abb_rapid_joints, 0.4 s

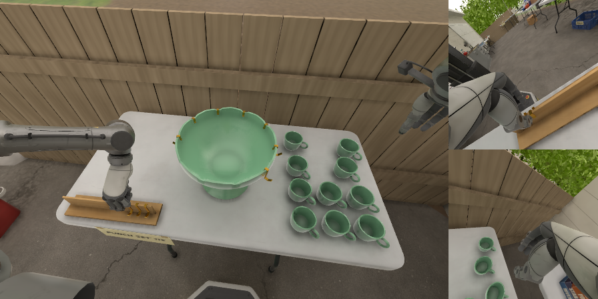R joints 66 86 -59 108 -119 88 -90, 584 -433 348, 2 1 -100, 63 -78 0, 34, tips 14 25 134, 25 76 136, 6 76 136, -11 77 131. L joints 50 73 -77 119 101 -88 -125, 387 368 103, 0 0 -100, 100 1 0, 17, tips 15 -28 134, 17 -74 136, 7 -47 80, -11 -44 71. Torso joints 773. Base. Head 7 50. Camera 131 9 727, 63 8 -77, 12 -99 0
T_ROB_R: MoveAbsJ [65.8,85.8,-58.6,108.1,-118.9,88.4,-90.3], vmax, fine, tool0;
T_ROB_R: g_MoveTo 34.4;
T_ROB_R: Set_thumb [14.4,25.3,134.0];
T_ROB_R: Set_index [25.2,75.6,135.5];
T_ROB_R: Set_middle [6.5,76.2,135.6];
T_ROB_R: Set_ring [-11.4,76.5,131.5];
T_ROB_L: MoveAbsJ [50.4,72.7,-76.9,119.4,101.4,-88.0,-125.4], vmax, fine, tool0;
T_ROB_L: g_MoveTo 16.8;
T_ROB_L: Set_thumb [14.8,-27.5,134.3];
T_ROB_L: Set_index [16.6,-74.2,135.7];
T_ROB_L: Set_middle [6.5,-46.8,79.9];
T_ROB_L: Set_ring [-10.9,-43.5,71.2];
Set_torso [773.0];
Set_base [0.0,0.0,0.0];
Set_head [6.8,50.3];

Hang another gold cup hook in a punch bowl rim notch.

T_ROB_R: Set_thumb [14.6,24.7,134.1];
T_ROB_R: Set_middle [6.2,75.8,135.8];
T_ROB_R: Set_ring [-11.4,77.2,131.4];
T_ROB_L: MoveAbsJ [50.3,72.5,-77.1,119.5,100.8,-87.9,-125.2], vmax, fine, tool0;
T_ROB_L: g_MoveTo 14.5;
T_ROB_L: Set_thumb [15.3,-30.0,134.3];
T_ROB_L: Set_index [16.1,-71.2,135.7];
T_ROB_L: Set_ring [-10.9,-43.7,70.9];
